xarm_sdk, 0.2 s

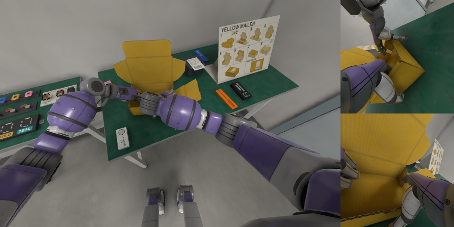R 504 10 809, 12 4 -99, 82 -57 7, 96, tips 15 -36 106, 21 130 107, 4 131 108, -13 131 105. L 553 171 810, 42 2 -91, -6 100 0, 34, tips 16 -25 123, 21 -75 125, 4 -74 125, -13 -71 121. Base. Head -4 59. Camera 147 -5 1316, 51 -4 -86, -7 -100 0
right.set_servo_cartesian([504.0, 10.4, 809.2, 175.9, -5.9, 55.7])
right.set_gripper_position(850)
right.move_thumb(15.2, -36.4, 106.0)
right.move_index(21.2, 129.8, 106.7)
right.move_middle(4.1, 130.8, 108.1)
right.move_ring(-13.0, 130.6, 104.5)
left.set_servo_cartesian([553.4, 171.1, 809.7, -179.9, 24.9, -176.6])
left.set_gripper_position(304)
left.move_thumb(15.6, -25.4, 123.3)
left.move_index(21.0, -75.4, 124.9)
left.move_middle(4.1, -74.1, 124.7)
left.move_ring(-12.5, -71.2, 121.4)
base.move(0.0, 0.0, 0.0)
head.move(-4.0, 58.9)

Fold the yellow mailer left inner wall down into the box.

right.set_servo_cartesian([503.8, 10.2, 808.2, 176.1, -6.0, 55.4])
right.move_thumb(14.7, -36.2, 105.8)
right.move_index(20.6, 129.4, 106.3)
right.move_middle(4.1, 129.8, 108.1)
right.move_ring(-14.2, 128.4, 106.3)
left.set_servo_cartesian([552.8, 175.5, 809.8, -177.7, 25.1, -176.7])
left.set_gripper_position(247)
left.move_thumb(15.6, -28.4, 123.3)
left.move_index(21.0, -70.4, 124.8)
left.move_middle(4.2, -71.0, 124.6)
left.move_ring(-12.5, -68.9, 121.4)
